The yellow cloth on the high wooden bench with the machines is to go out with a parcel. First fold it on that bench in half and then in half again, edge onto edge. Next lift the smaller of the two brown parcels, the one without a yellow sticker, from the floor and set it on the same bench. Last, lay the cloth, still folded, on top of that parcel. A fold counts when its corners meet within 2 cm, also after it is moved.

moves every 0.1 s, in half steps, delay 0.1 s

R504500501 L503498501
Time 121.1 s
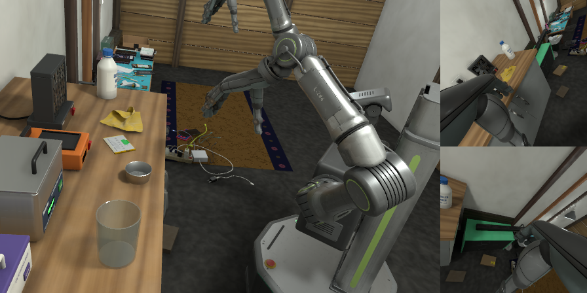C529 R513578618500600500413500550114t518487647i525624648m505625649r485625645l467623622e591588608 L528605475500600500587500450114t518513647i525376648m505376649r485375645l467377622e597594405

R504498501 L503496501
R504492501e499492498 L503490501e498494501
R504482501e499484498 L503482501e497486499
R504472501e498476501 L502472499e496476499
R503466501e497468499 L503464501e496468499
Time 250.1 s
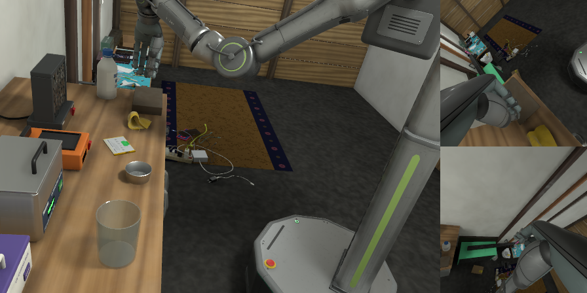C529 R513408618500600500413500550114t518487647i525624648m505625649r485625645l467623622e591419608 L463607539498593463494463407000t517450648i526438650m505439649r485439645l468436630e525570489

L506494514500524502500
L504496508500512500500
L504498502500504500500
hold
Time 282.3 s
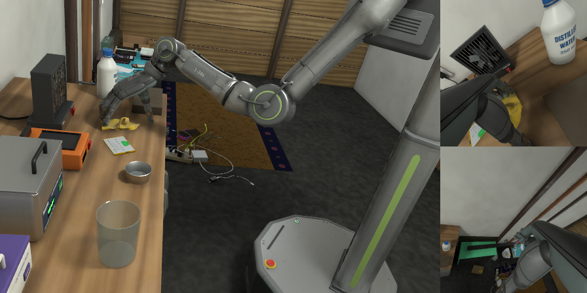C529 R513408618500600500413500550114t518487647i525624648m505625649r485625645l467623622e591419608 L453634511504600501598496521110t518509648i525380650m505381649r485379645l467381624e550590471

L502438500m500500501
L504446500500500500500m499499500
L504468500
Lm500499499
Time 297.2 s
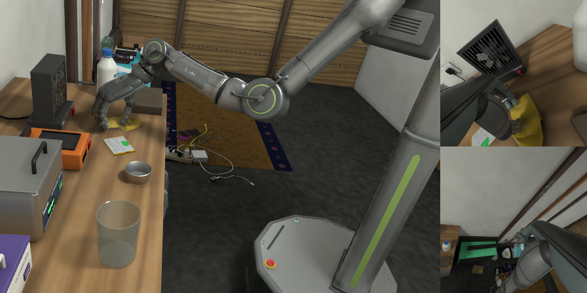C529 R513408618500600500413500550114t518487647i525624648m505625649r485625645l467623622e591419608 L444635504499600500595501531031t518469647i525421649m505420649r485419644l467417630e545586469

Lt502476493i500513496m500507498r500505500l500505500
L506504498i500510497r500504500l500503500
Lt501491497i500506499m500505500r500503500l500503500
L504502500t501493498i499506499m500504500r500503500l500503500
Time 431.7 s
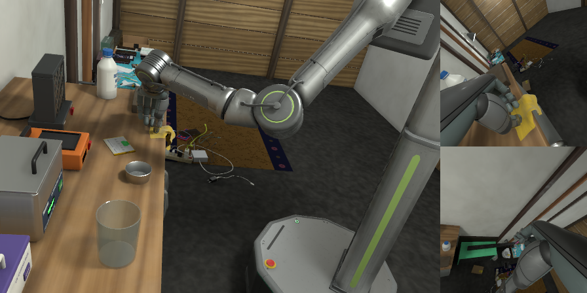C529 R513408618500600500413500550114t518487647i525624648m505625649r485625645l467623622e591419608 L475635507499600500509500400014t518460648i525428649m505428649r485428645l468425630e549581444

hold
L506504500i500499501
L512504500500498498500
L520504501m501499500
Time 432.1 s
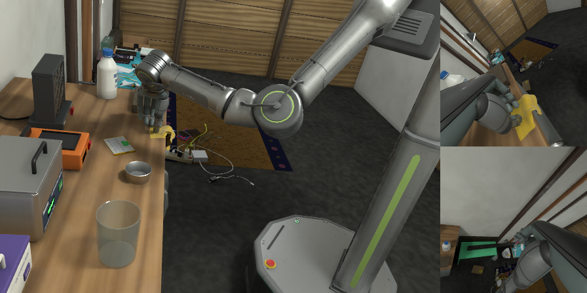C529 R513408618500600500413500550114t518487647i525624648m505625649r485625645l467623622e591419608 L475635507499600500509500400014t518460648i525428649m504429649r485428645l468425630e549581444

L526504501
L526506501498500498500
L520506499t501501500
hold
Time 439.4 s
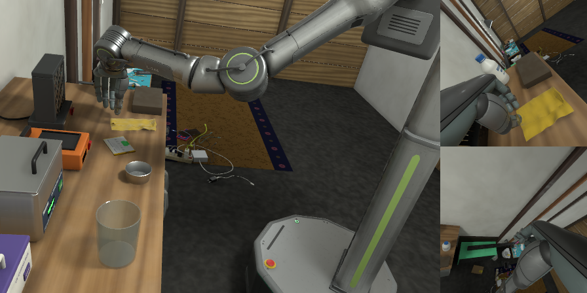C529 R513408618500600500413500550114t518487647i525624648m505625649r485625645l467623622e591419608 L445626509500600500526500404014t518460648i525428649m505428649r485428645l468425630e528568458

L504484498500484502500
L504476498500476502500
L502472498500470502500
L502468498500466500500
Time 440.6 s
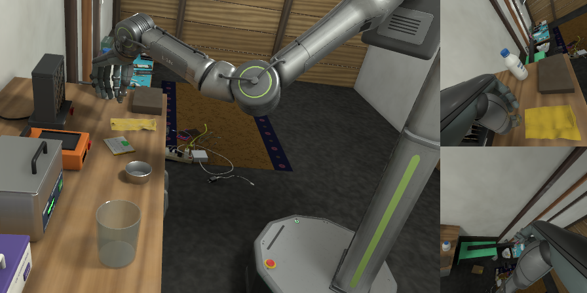C529 R513408618500600500413500550114t518487647i525624648m505625649r485625645l467623622e591419608 L445616508500600500564500424014t518460648i525428649m505428649r485428645l468425630e534572449

hold
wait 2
L504504500500506502500t500504500i500497500m500497500r500497500l499497500
L506512498500514502500t500507500i500493500m500493500r500493500l499493500
L508520494502522504500t500510500i500490500m500490500r500490500l500490500
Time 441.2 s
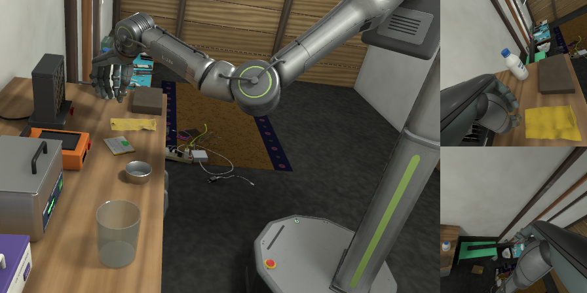C529 R513408618500600500413500550114t518487647i525624648m505625649r485625645l467623622e591419608 L445616508499600500564500423015t518461648i525428649m505428649r485427645l468425630e534572449

L510522492502526504500
L510526490502530506500
L510528490502532506500
L510532490504532506500
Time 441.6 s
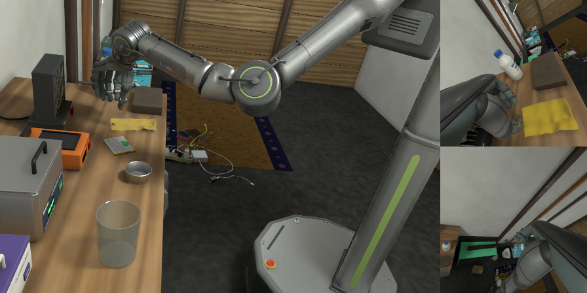C529 R513408618500600500413500550114t518487647i525624648m505625649r485625645l467623622e591419608 L446620507497600501553502415034t518470648i525418649m505418649r485417645l468415630e535572448

L510536492504530506500
L510542492502528504500
L508546494502524504500
L506546496500518502500
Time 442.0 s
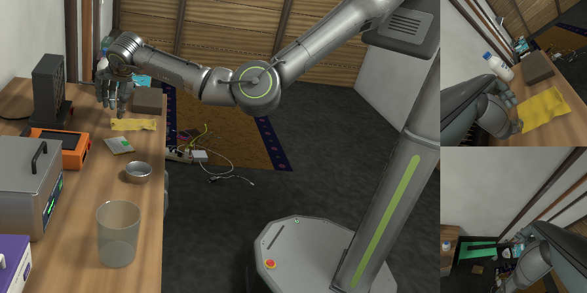C529 R513408618500600500413500550114t518487647i525624648m505625649r485625645l467623622e591419608 L447627505494600504536505407035t518471648i525418649m505418649r485417645l468415630e535572449

L506540496500512502500
L506526498
hold
hold
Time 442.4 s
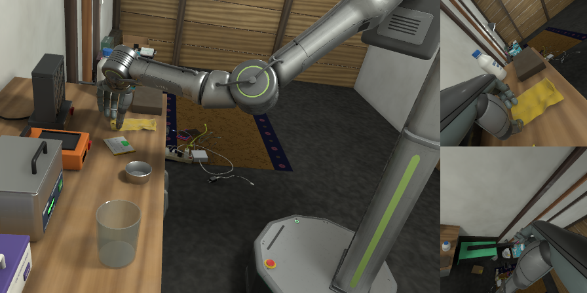C529 R513408618500600500413500550114t518487647i525624648m505625649r485625645l467623622e591419608 L447634505494600504527506404035t518471648i525418649m505418649r485417645l468415630e534572452

hold
hold
L502498502
L502500502
L502502502
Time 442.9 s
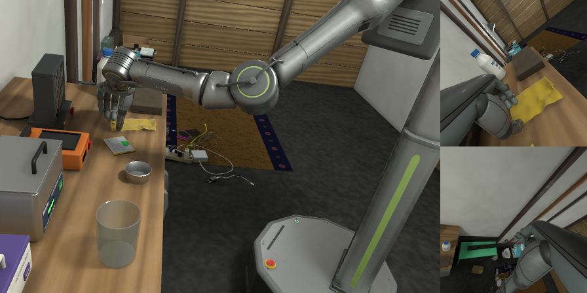C529 R513408618500600500413500550114t518487647i525624648m505625649r485625645l467623622e591419608 L447635504493600504527506404035t518471648i525418649m505418649r485417645l468415630e534573452

L502502500
L502504500
hold
hold
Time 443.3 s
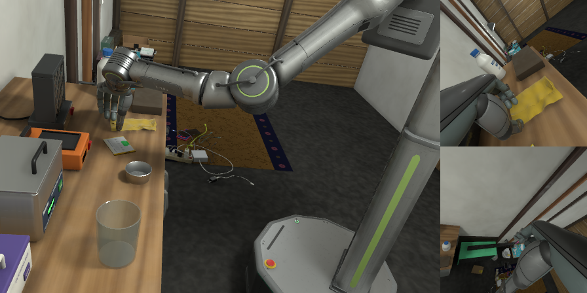C529 R513408618500600500413500550114t518487647i525624648m505625649r485625645l467623622e591419608 L447635505493600504527506404035t518471648i525418649m505418649r485417645l468415630e534573452

hold
L504504498t500496500i500504500m500504500r500504500l500503500
L504504494t500495500i500505500m500505500r500505500l500505500
L506504492502500502500i500505500m500505500r500505500
L506504492t500495500i500504500m500504500r500504500l500504500
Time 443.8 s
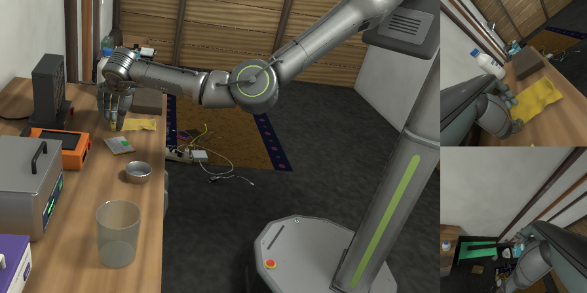C529 R513408618500600500413500550114t518487647i525624648m505625649r485625645l467623622e591419608 L447635504493600504527505404030t518469648i525421649m505421649r485420645l468418630e534572452

L506502494t500493498i500504499m500502499r500505500l500505500
Lt501479494i499511497m500506498r500506500l500507500
L504502500t503469489i499516495m500509497r500505500
L504500502502500500500t502479493i499511497m500506498
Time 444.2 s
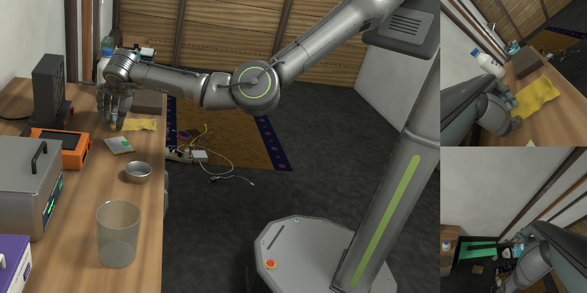C529 R513408618500600500413500550114t518487647i525624648m505625649r485625645l467623622e591419608 L448635503493600504527506404014t518459646i525428648m505426648r485427645l468424630e535573451

L504496500t501494498i500504499m500503499r500503500l500503500
Lt500503502i500502500m500500501r500504500l500504500
Lt500506503i500501500
Lt500508503i500501500r500503500l500503500
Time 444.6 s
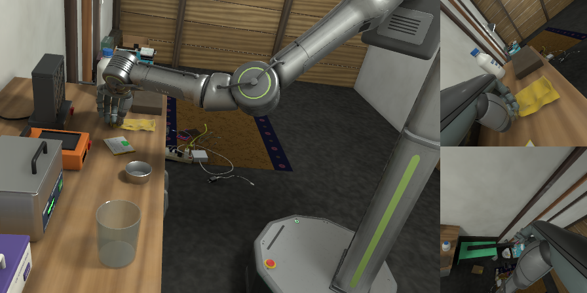C529 R513408618500600500413500550114t518487647i525624648m505625649r485625645l467623622e591419608 L448636503493600505527507404000t519445642i525433647m505432647r485431645l468429630e535573451

Lt500508503i500500501m500500501r500502500l499502500
Lr500502500
Lt500504502i500498501
Li500498500
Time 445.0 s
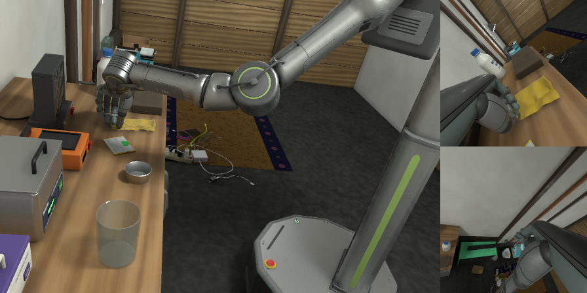C529 R513408618500600500413500550114t518487647i525624648m505625649r485625645l467623622e591419608 L448636503493600505527507404003t519454646i525434648m505432648r485435645l467432630e535573451

L502496500t500504501i500497500m500498500r500498500l500498500
L502492500t499506502i500496501m500497501r500494500l500494500
L502490500t499507502i500496501m500496501r500492500l500493500
L504488500t499506501
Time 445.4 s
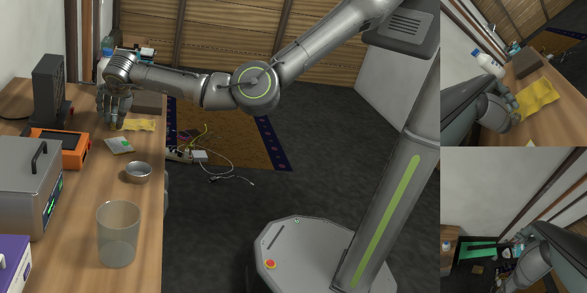C529 R513408618500600500413500550114t518487647i525624648m505625649r485625645l467623622e591419608 L448635503493600505527507404010t518458647i525430649m505429649r485431645l467428630e535573451

L504484502t500502500
L504476502
L502458500
L502448500
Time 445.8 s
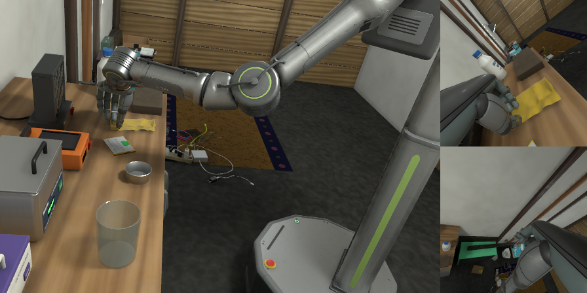C529 R513408618500600500413500550114t518487647i525624648m505625649r485625645l467623622e591419608 L448633503493600505527507404016t518461648i525428649m505427649r485427645l467425630e535572450

L502458500
hold
hold
hold
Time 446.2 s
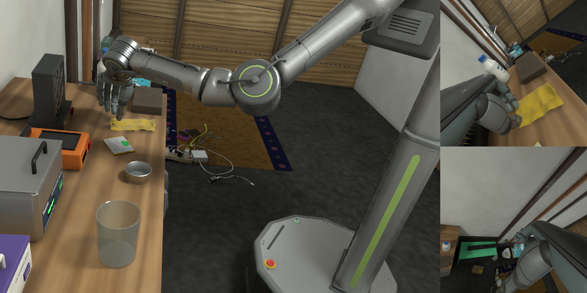C529 R513408618500600500413500550114t518487647i525624648m505625649r485625645l467623622e591419608 L448627503493600505527507404016t518461648i525428649m505427649r485427645l467425630e534571447

L496480510498494496500
L490462516494490492500
L483450524492488488500
L485452522492488488500
L490466516
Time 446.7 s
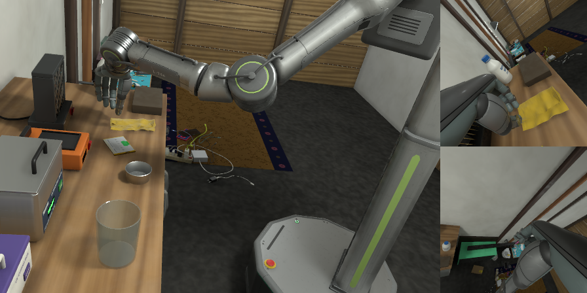C529 R513408618500600500413500550114t518487647i525624648m505625649r485625645l467623622e591419608 L446622505497600503532503405016t518461648i525428649m505427649r485427645l467425630e532569450

hold
hold
hold
hold
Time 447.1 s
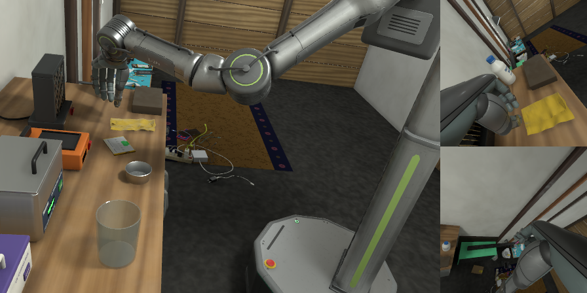C529 R513408618500600500413500550114t518487647i525624648m505625649r485625645l467623622e591419608 L444619507500600500535500406016t518461648i525428649m505427649r485427645l467425630e529567452

hold
L506500500500492500500t500503500i500496500m500497500r500497500l500496500
L510502500498482500500t500507500i500493500m500493500r500493500l500493500
L514504498498470502500t500510500i500490500m500491500r500490500l500490500
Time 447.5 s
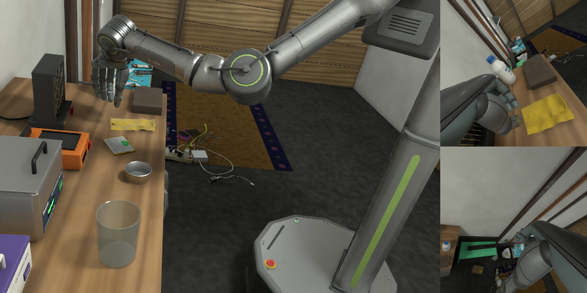C529 R513408618500600500413500550114t518487647i525624648m505625649r485625645l467623622e591419608 L444619507500600501536500407017t518462648i525427649m505427649r485426645l467424630e529567452

L516502496498464502500t500511500i500489500m500489500r500489500l500490500
L516504494498460502500t500511500i500489500m500489500r500489500l500489500
L516504496498458502500t500511500i500489500m500489500r500490500l500489500
L516506496496458502500t500511500i500490500m500489500r500490500l500490499
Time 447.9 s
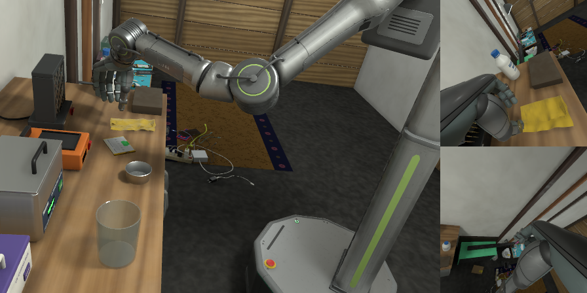C529 R513408618500600500413500550114t518487647i525624648m505625649r485625645l467623622e591419608 L446620506500600499553499415042t518474648i525414649m505414649r485413645l467411630e534571448

L516506496496456502500t500511500i500490500m500489500r500490500l500491500
L516506496496456504500t500509500i500491500m500491500r500491500l500492500
L518506497496456502500
L518506497496458502500
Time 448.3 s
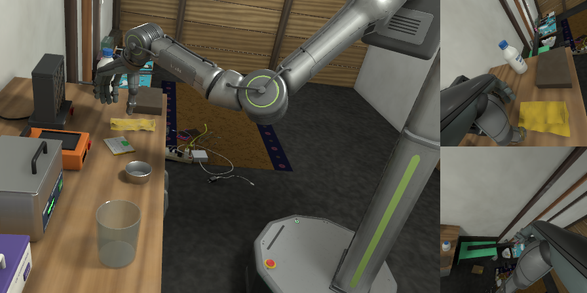C529 R513408618500600500413500550114t518487647i525624648m505625649r485625645l467623622e591419608 L449621505499600497573498432069t517487648i525401649m505400649r485400645l467397630e540576447

L516506496496458502500
L516506496496458502500
L516506496498458502500
L516506496496458502500
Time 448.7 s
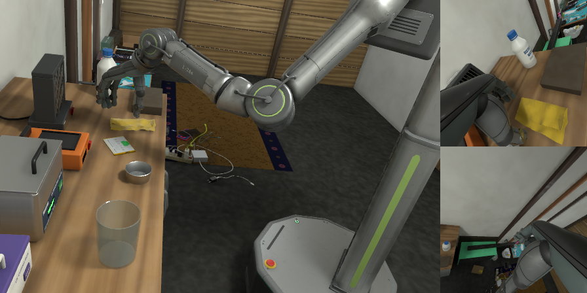C529 R513408618500600500413500550114t518487647i525624648m505625649r485625645l467623622e591419608 L451623504500600495588498452074t517490648i525398649m505398649r485398645l467396630e545581449

L518506497496458502500
L516506496496456502500
L516506496496456502500
L516506496496456502500
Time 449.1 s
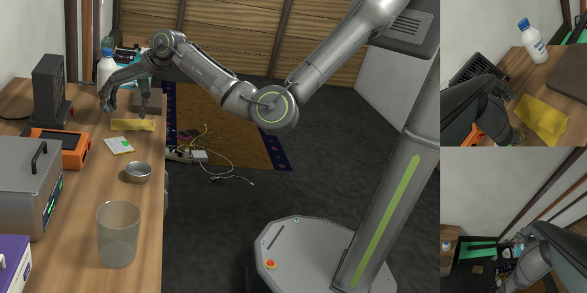C529 R513408618500600500413500550114t518487647i525624648m505625649r485625645l467623622e591419608 L454624503500600493597498476074t517490648i525398649m505398649r485398645l467396630e549585453

L516506498496458502500
L516506496496458502500
L516508496496458502500
L516518496496460502500
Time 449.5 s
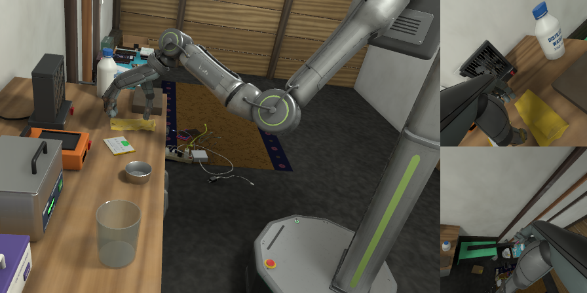C529 R513408618500600500413500550114t518487647i525624648m505625649r485625645l467623622e591419608 L456626502501600492600499502074t517490648i525398649m505398649r485398645l467396630e552589459

L514528496496464502500
L512540498496472500500
L508542498498482500500
L506532500498492500500
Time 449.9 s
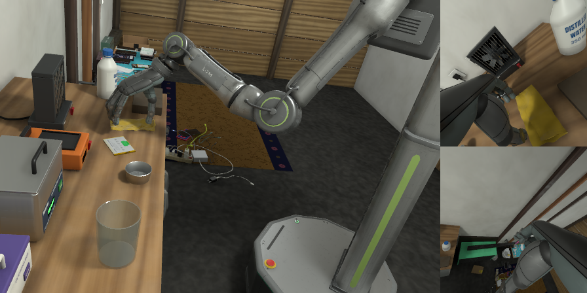C529 R513408618500600500413500550114t518487647i525624648m505625649r485625645l467623622e591419608 L458630502502600490597500524074t517490648i525398649m505398649r485398645l467396630e554591466

L504516500
hold
hold
hold
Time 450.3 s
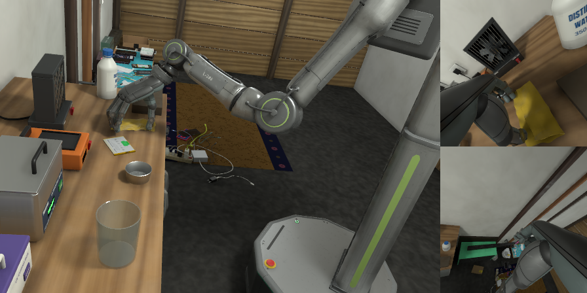C529 R513408618500600500413500550114t518487647i525624648m505625649r485625645l467623622e591419608 L458635502503599490596500527074t517490648i525398649m505398649r485398645l467396630e555592468

hold
L502500500
L502502500
L502504500
L504504500
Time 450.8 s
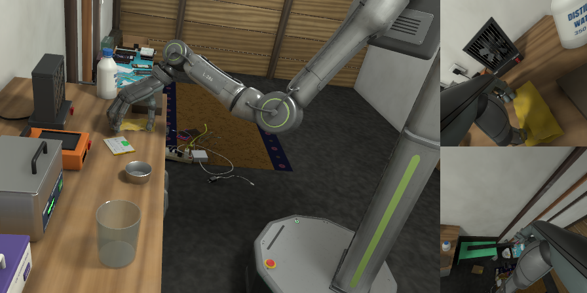C529 R513408618500600500413500550114t518487647i525624648m505625649r485625645l467623622e591419608 L458635502503599490596500527074t517490648i525398649m505398649r485398645l467396630e555592468

L504504500
Li501500500
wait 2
Lt501501500
hold
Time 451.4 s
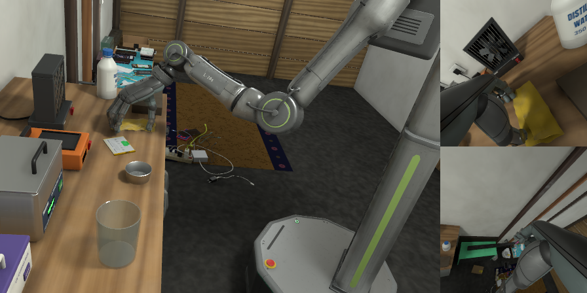C529 R513408618500600500413500550114t518487647i525624648m505625649r485625645l467623622e591419608 L458635502502599490596501527074t517490648i525398649m505398649r485398645l467396630e555593468

L506504500500508498500
L512504500500522498500
L518504503500534498500
L522504503500540498500
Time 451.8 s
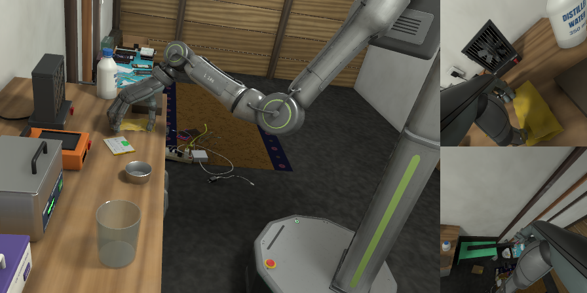C529 R513409618500600500413500550114t518487647i525624648m505625649r485625645l467623622e591419608 L459635502502599489598501520075t519490648i525397649m505398649r485398645l467396630e556593467

L522504503500544498500
L522504501500544498500i501503501
L522506503500544498500
L524506503500544498500t499501501
